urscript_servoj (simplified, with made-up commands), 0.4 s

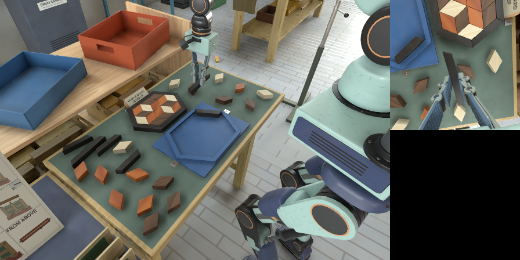R joints 11 54 24 96 -33 36 -79, 551 65 787, 2 2 -100, 94 35 2, 18. Torso joints 365. Base. Camera -96 584 1343, 56 -43 -71, -61 -79 0
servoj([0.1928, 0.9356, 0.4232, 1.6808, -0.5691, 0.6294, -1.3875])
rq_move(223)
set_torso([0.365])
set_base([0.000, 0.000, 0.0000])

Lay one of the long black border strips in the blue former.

servoj([0.0450, 0.7847, 0.3527, 2.0235, -0.5888, 0.4287, -1.1417])
rq_move(231)
